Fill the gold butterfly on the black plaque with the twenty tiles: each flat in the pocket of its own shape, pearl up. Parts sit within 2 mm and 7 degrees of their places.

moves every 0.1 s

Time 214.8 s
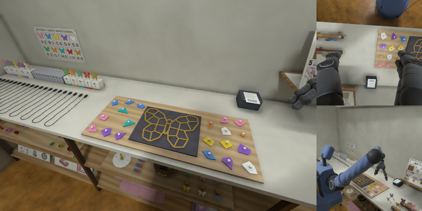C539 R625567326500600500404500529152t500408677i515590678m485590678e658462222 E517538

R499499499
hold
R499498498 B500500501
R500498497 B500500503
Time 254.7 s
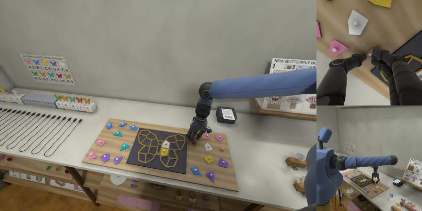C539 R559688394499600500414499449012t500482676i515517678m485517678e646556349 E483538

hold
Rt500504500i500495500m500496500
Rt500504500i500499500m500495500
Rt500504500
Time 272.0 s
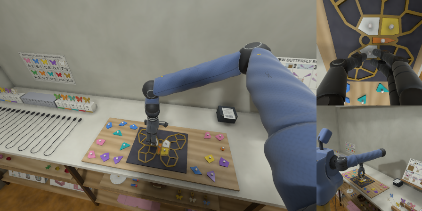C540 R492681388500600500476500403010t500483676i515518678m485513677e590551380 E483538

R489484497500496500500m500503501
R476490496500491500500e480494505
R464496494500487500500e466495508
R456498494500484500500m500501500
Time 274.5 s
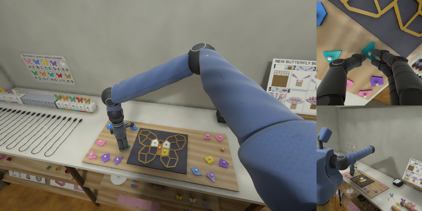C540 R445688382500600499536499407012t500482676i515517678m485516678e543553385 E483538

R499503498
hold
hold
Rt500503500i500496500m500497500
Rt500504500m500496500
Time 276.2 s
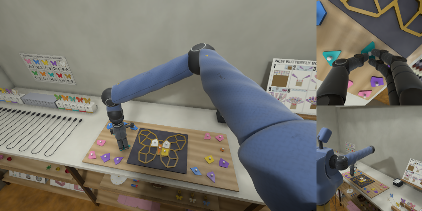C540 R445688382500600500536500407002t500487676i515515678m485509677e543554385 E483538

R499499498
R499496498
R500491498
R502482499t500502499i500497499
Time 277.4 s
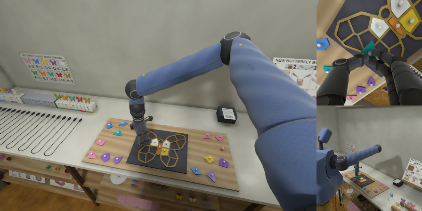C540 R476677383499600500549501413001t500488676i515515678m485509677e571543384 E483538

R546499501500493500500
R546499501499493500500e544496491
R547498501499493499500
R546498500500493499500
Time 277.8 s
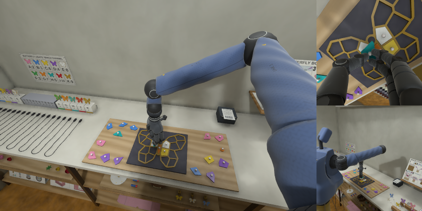C540 R497678384499600500559500419001t500488676i515515678m485509677e590542379 E483538

R546500500500494499500
R547499501500494500500e543498484
R546499501500493500500
R545498500500493499500
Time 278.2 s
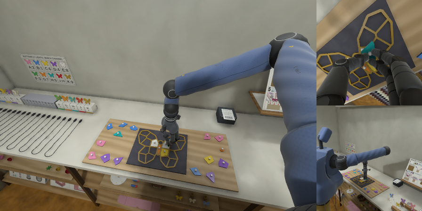C540 R517679385499600500567501426001t500488676i515515678m485509677e610542372 E483538

R544499501500494499500
R537499501500495499500
R527501500500496499500
R516505500
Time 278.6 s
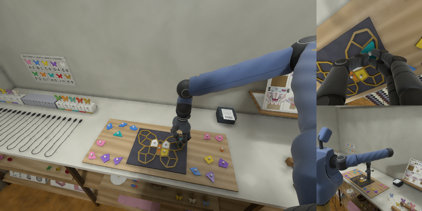C539 R532680386500600500572500430001t500488676i515515678m485509677e624543365 E483538

R506510499500499500500
R501510499e505517498
R500507498e505519498
hold
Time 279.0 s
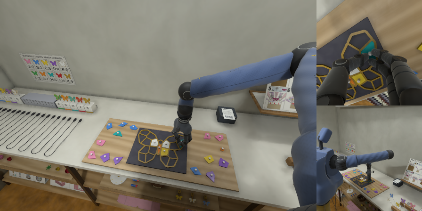C540 R533683385500600499572500431001t500488676i515515678m485509677e627547364 E483538

R499499499
hold
hold
hold
hold
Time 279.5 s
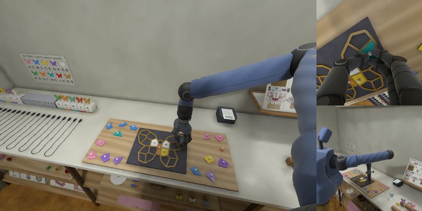C540 R533684385500600500572500431001t500488676i515515678m485509677e627548364 E483538

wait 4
R499499498
R499500497500501500500
R499500498
R499501499
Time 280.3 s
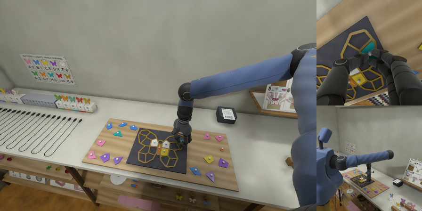C540 R533684385500600500572500430001t500488676i515515678m485509677e627548364 E483538

R499501499
R499502499
R499501499
R499500498
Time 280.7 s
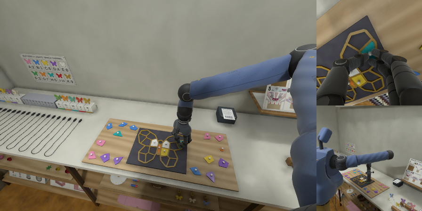C540 R533685385500600500572500430001t500488676i515515678m485509677e626549364 E483538

hold
R500499499
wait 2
Rt500501500
Ri500499500
Rt500499500i500501500m500501500
Rt500498500i500502500m500503500
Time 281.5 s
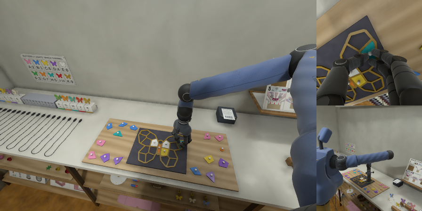C539 R533685385500600500572500430002t500487676i515515678m485509677e626549364 E483538

Rt500496500i500504500m500504500
hold
Rt500497500i500503500
Rt500498500i500503500m500501500
Rt500498500
R499495498i500501500
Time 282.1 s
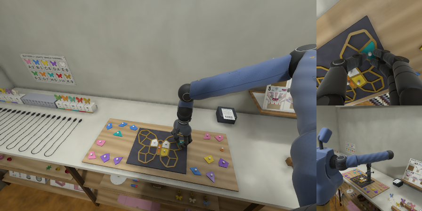C539 R533685385500600500572500430010t500483676i515519678m485513677e626549364 E483538

R499490498
R501485498501499500500i500498500m500502500
R504483496501497500500m500503501
R514487489500493499500i500498500m500503501
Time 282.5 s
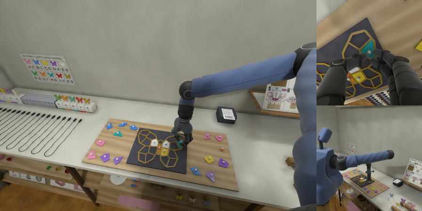C540 R534680384499600501573501432012t500482676i515518678m485514677e629547362 E483538

R525494482500488499500
R533498477500484500500e533499476
R537499475500483500500
R537499474500482500500m500501500
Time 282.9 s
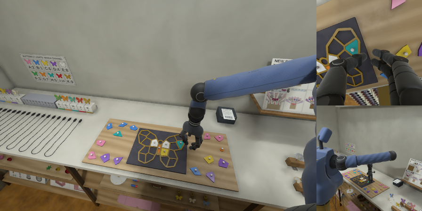C539 R547679376499600501586501449012t500482676i515517678m485516678e642546353 E483538

R537499473500481499500
R537499473499482499500
R537499474499483499500
R532499477500485500500
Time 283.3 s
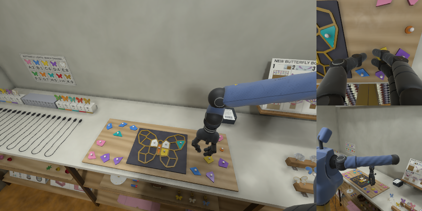C539 R564679365500600500597501475012t500482676i515517678m485517678e658549337 E483538

R526499481500487500500e526505468
R516499488500491499500
R507499494500496499500
R502499497
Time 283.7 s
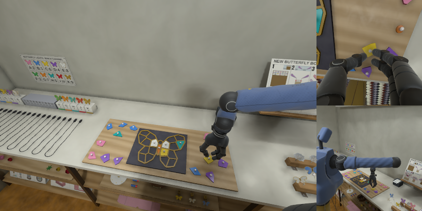C539 R572680359499600501599501489012t500482676i515517678m485517678e665551328 E483538

hold
hold
hold
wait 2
R499502499
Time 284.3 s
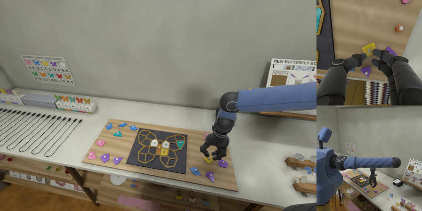C539 R572680359500600501599500489012t500482676i515517678m485517678e666551327 E483538

R499506499e503508497
R500511499e501513499
R500514498e501510499
R499512498e500508501
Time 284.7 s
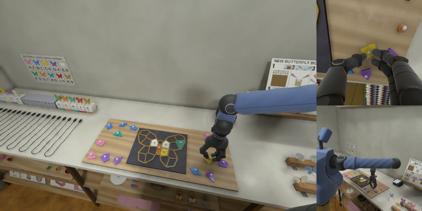C539 R572684359500600500599500489012t500482676i515517678m485517678e665554328 E483538

R499509499
R499505499
R500502499
hold
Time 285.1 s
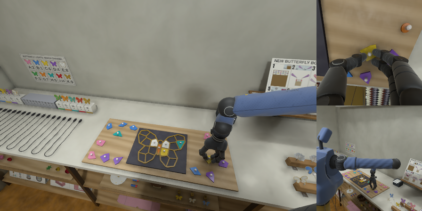C539 R572688359500600500599500489012t500482676i515517678m485517678e665555329 E483538

hold
hold
Rt500504500i500495500m500496500
hold
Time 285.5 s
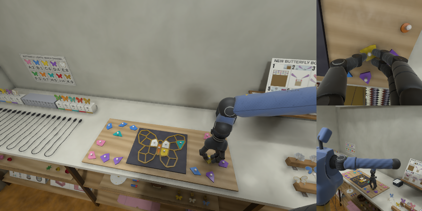C539 R572687359499600501599501489009t500484676i515515678m485515678e665555329 E483538

Rt500504500i500495500m500496500
Rt500504500i500495500m500496500
Rt500499500i500499500m500496500
Rm500496500
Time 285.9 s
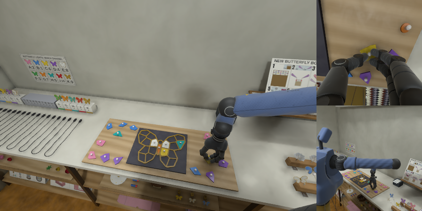C539 R572687359500600501599501489004t500485677i515512678m485510678e665555329 E483538

R499500498i500501499m500496500
Rt500504499i500497499m500500499
hold
R499499499
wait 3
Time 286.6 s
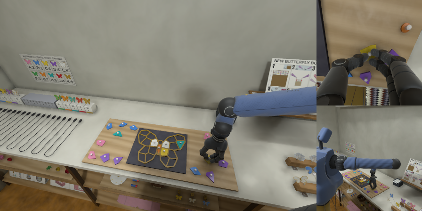C539 R572687359500600501599500489002t500486676i515513678m485510677e665555329 E483538

hold
R499497499
R499493499
R498487499
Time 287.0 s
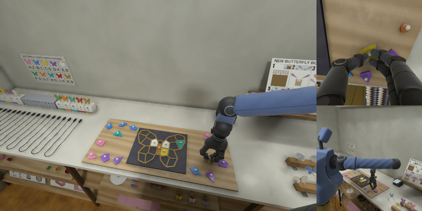C539 R572686359500600501599500489002t500487676i515513678m485510677e665555328 E483538

R496479499500502500500
R487478501500509500500
R473485504500520500500e483491522
R461492507500528500500e470491536
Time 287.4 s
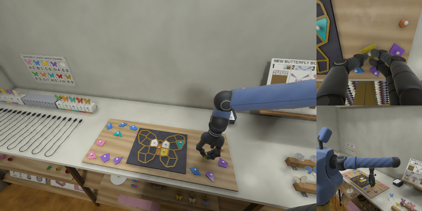C539 R564679361499600501595501468002t500487676i515513678m485510677e661553333 E483538

R455497509499533499500
R454499508499535500500
R453498508500536500500
R453498507500537500500e460497535
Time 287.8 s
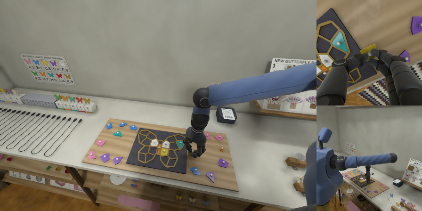C539 R544679365501600500565499424002t500487676i515513678m485510677e644550351 E483538

R450498508501538501500
R449498509501538501500
R449499509500539500500
R450498509500539500500e456503526
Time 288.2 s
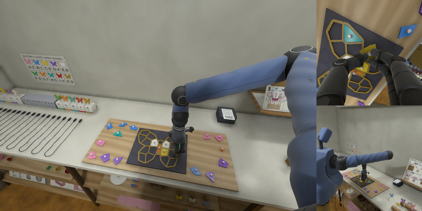C539 R522679369501600500512499401002t500487676i515513678m485510677e623551366 E483538

R450498509500539501500e455502523
R450498508501539501500
R451499508501538501500
R454499508500536501500
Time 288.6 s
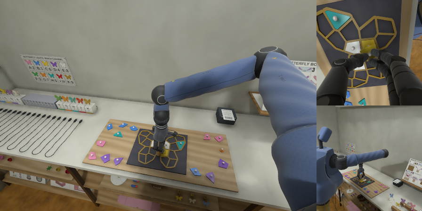C539 R501680373500600499454500411002t500487676i515513678m485510677e603554376 E483538

R461499507500530501500
R473501504501521500500e476504508
R485506502501512500500
R494510500500505501500
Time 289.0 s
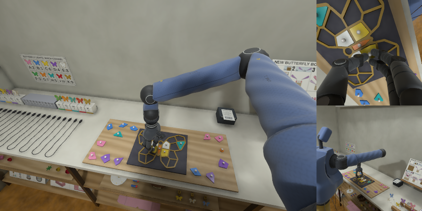C540 R491682376500600499432500427002t500487676i515513678m485510677e591557380 E483538

R498510498500501501500
R499505499
R499502499
hold
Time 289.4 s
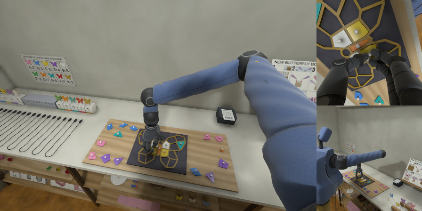C540 R490685376500600499431499427002t500487676i515513678m485510677e590559380 E483538

hold
R500498499
hold
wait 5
R499499499
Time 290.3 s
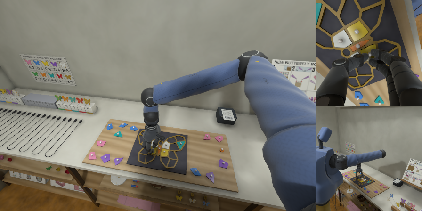C540 R491685376500600500432499427002t500487676i515513678m485510677e591559380 E483538

R499500499
R499501499
R499501499
R499501498
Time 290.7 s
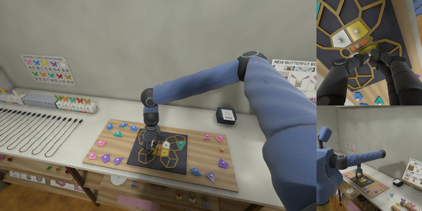C540 R490686376500600499432499427002t500487676i515513678m485510677e590560380 E483538

R500502498
R500502499
R499501499
hold
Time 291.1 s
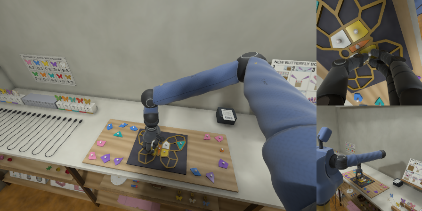C540 R490687376500600499432499427002t500487676i515512678m485510677e590561380 E483538

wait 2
Rt500501500
Rt500501500i500499500
Rt500499500i500501500m500501500
Rt500497500i500503500m500503500
Rt500496500i500504500m500504500
hold
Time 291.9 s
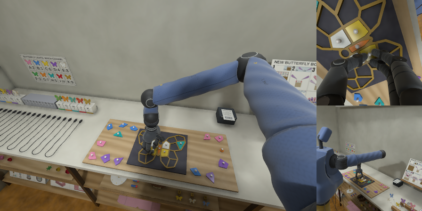C540 R490687376500600499432499427008t500484676i515515678m485513677e590561380 E483538

hold
hold
R500498499t500499500i500501500
R500494499
R499489499m500501501
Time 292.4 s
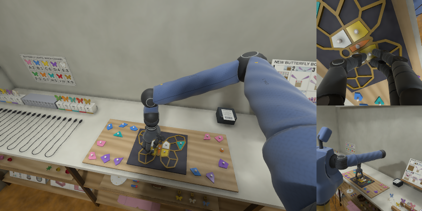C540 R490686376499600500432499427011t500482676i515517678m485514677e590560380 E483538

R497485499500499499500m500502501
R491485500500496499500m500502501
R476490502500489500500m500502500
R463495504500483500500e466495509
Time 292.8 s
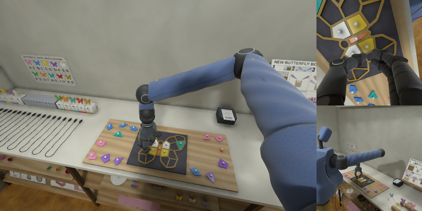C539 R483681377500600499441499420012t500482676i515517678m485516678e586557382 E483538

R454498506500478500500m500501500
R450498507501475500500
R449499506501474500500
R450498506501475500500e451495504
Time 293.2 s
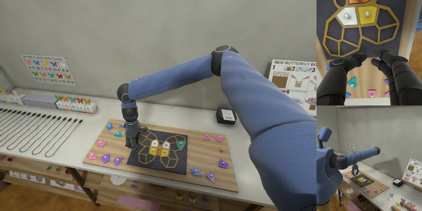C540 R462681380500600499475499403012t500482676i515517678m485516678e565556385 E483538

R450498506500475500500e450493502
R449498506501474500500
R448498506501474501500
R449499506501475501500
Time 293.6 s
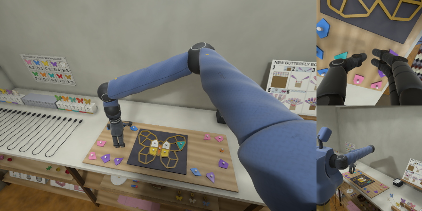C540 R440681383500600499514499401012t500482676i515517678m485516678e542553385 E483538

R449498507501475500500
R450498507501475500500e449495491
R450498506501475501500e451495489
R451499506501476501500e453497488
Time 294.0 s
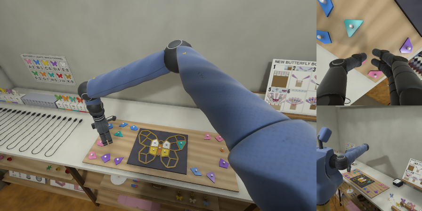C540 R418680387500600500550499414012t500482676i515517678m485516678e519550381 E483538

R457499505501479501500e457498487
R467500504501484501500
R481500502501490500500
R491498501501495500500
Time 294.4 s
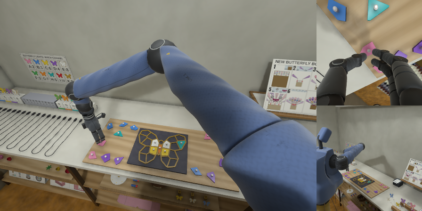C540 R406680389501600500568500426012t500482676i515517678m485516678e505548376 E483538

hold
hold
R500499499
hold
hold
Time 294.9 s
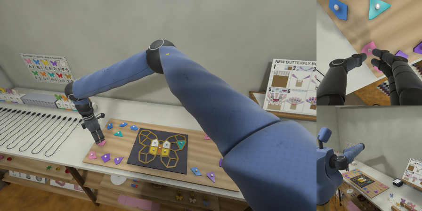C540 R406680389500600500568500427012t500482676i515517678m485516678e504548376 E483538

R499503499
R500507499
R500511499
R500514500
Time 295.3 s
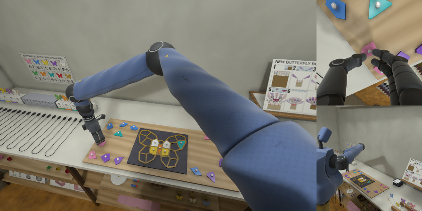C540 R406683389500600500568500427012t500482676i515517678m485516678e503550376 E483538

R500513499
R500510499
R500506499
hold
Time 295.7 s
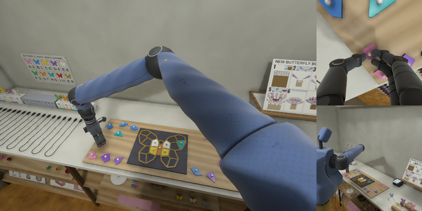C540 R406688389500600500568500427012t500482676i515517678m485516678e503554376 E483538

R500501498
hold
hold
Rt500504500i500495500m500496500
hold
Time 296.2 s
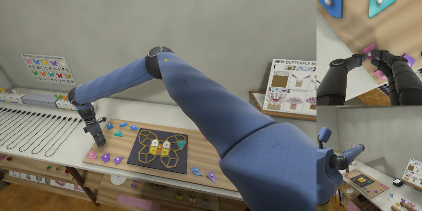C539 R406688389500600501568500427009t500483676i515515678m485515678e503554376 E483538

Rt500504500m500496500
Rt500504500i500501500m500496500
Rt500504500i500501500m500496500
Rt500499500m500496500
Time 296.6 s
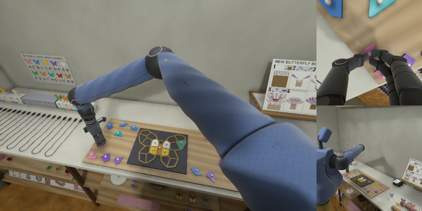C539 R406688390500600501568501427003t500487676i515515678m485510678e503554376 E483538

Rt500500499i500499500m500501500
Rt500502499i500497499m500500499
hold
R500500499
R500499499
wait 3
R500497499
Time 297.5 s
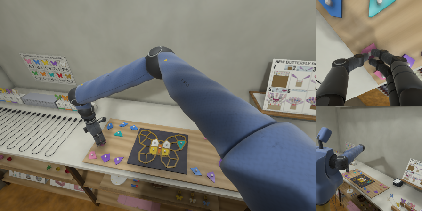C540 R406688389500600500568500427002t500487676i515514678m485509677e503554376 E483538

R500494499
R500487498
R502478498
R511477499500498500500
